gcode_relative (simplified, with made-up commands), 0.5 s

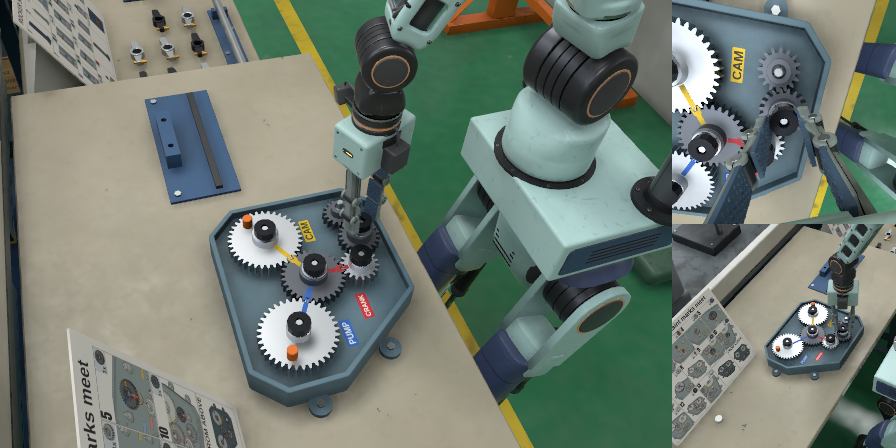R 299 -32 101, 0 0 -100, -91 -41 1, 31. Base. Camera 605 551 828, -27 -60 -75, -94 34 7

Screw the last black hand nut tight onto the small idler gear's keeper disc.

G91 G1 X0.0 Y0.0 Z0.0 A0.0 B0.0 C0.0 S18.2
